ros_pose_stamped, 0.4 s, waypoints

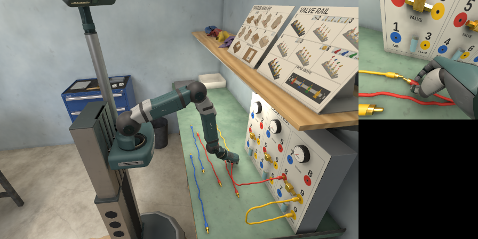R 611 122 23, 14 39 -91, 94 -33 0, 4, tips 16 33 123, 16 61 124, 6 44 73. Base. Camera 264 -769 909, 3 86 -52, 100 -7 -6
pose: {position: {x: 0.6109, y: 0.1219, z: 0.0231}, orientation: {x: -0.797, y: -0.566, z: -0.172, w: 0.120}}
gripper: {position: 0.0043}
thumb: {thumb_x: 0.0156, thumb_y: 0.0329, thumb_z: 0.1233}
index: {index_x: 0.0160, index_y: 0.0608, index_z: 0.1240}
middle: {middle_x: 0.0065, middle_y: 0.0435, middle_z: 0.0735}
base: {forward: 0.0000, left: 0.0000, turn_left: 0.000}

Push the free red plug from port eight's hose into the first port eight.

pose: {position: {x: 0.6042, y: 0.1214, z: 0.0229}, orientation: {x: -0.797, y: -0.567, z: -0.171, w: 0.121}}
gripper: {position: 0.0110}
thumb: {thumb_x: 0.0148, thumb_y: 0.0284, thumb_z: 0.1248}
index: {index_x: 0.0150, index_y: 0.0651, index_z: 0.1255}
middle: {middle_x: 0.0061, middle_y: 0.0440, middle_z: 0.0734}
base: {forward: 0.0001, left: 0.0000, turn_left: 0.000}
